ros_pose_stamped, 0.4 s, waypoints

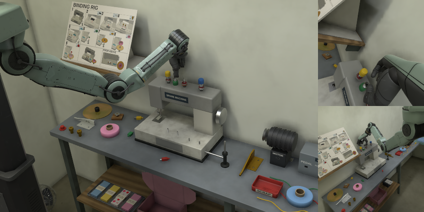R 741 -260 334, 4 2 -100, 87 48 4, 13, tips 22 33 129, 23 79 130, 8 53 89, -13 49 79. Base. Camera -792 -1057 1205, 74 44 -52, 46 -88 -9
pose: {position: {x: 0.7409, y: -0.2603, z: 0.3343}, orientation: {x: 0.507, y: 0.862, z: 0.018, w: 0.013}}
gripper: {position: 0.0134}
thumb: {thumb_x: 0.0220, thumb_y: 0.0333, thumb_z: 0.1286}
index: {index_x: 0.0235, index_y: 0.0790, index_z: 0.1303}
middle: {middle_x: 0.0082, middle_y: 0.0526, middle_z: 0.0892}
ring: {ring_x: -0.0134, ring_y: 0.0486, ring_z: 0.0792}
base: {forward: 0.0000, left: 0.0000, turn_left: 0.000}

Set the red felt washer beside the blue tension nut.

pose: {position: {x: 0.7355, y: -0.3085, z: 0.3252}, orientation: {x: 0.541, y: 0.841, z: 0.022, w: 0.012}}
gripper: {position: 0.0132}
thumb: {thumb_x: 0.0221, thumb_y: 0.0335, thumb_z: 0.1286}
index: {index_x: 0.0234, index_y: 0.0790, index_z: 0.1302}
middle: {middle_x: 0.0082, middle_y: 0.0524, middle_z: 0.0891}
ring: {ring_x: -0.0134, ring_y: 0.0485, ring_z: 0.0793}
base: {forward: 0.0001, left: 0.0000, turn_left: 0.000}
